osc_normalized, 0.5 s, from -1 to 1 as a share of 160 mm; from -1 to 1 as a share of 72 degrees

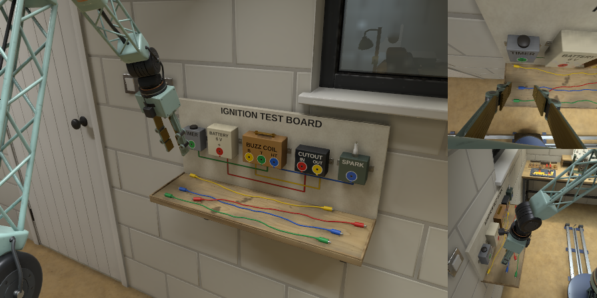R 786 142 195, 31 -4 -95, -10 -100 1, 64. Camera -186 -646 706, 79 47 -39, 50 -86 -3

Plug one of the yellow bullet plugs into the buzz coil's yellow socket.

[0.472, 0.189, -0.614, -0.013, -0.100, -0.027, 0.60]
